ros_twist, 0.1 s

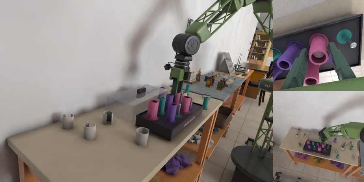R 1012 69 82, 0 0 -100, -84 -55 0, 47. Base. Camera 1486 743 332, -36 -89 -29, -93 34 11

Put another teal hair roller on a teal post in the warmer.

twist: {linear: {x: 0.000, y: 0.000, z: 0.035}, angular: {x: 0.00, y: 0.00, z: 0.00}}
gripper: {position: 0.047}
cmd_vel: {linear: {x: 0.000, y: 0.000}, angular: {z: 0.00}}
